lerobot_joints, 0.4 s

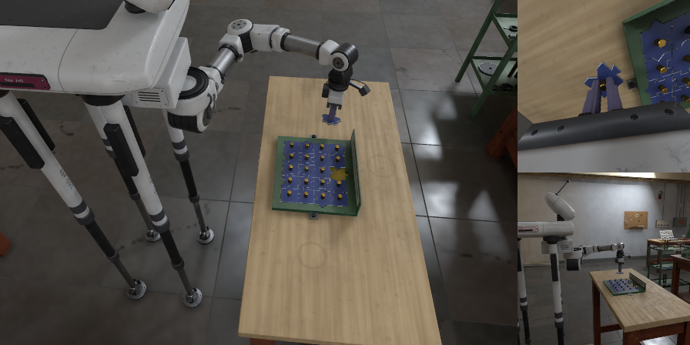R joints -78 95 81 109 83 97 -23, 671 185 71, 0 1 -100, -15 -99 -1, 11. Torso joints 584. Base. Camera 510 -759 916, -6 62 -78, 100 9 0
{"j1.pos": -77.8, "j2.pos": 94.6, "j3.pos": 81.3, "j4.pos": 109.1, "j5.pos": 83.0, "j6.pos": 96.9, "j7.pos": -23.3, "grip.pos": 10, "t1.pos": 583.9, "forward.pos": 0.0, "left.pos": 0.0, "turn_left.pos": 0.0}

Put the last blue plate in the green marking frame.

{"j1.pos": -65.8, "j2.pos": 97.6, "j3.pos": 82.7, "j4.pos": 113.4, "j5.pos": 80.1, "j6.pos": 93.7, "j7.pos": -76.4, "grip.pos": 0, "t1.pos": 584.2, "forward.pos": 0.1, "left.pos": 0.0, "turn_left.pos": 0.0}
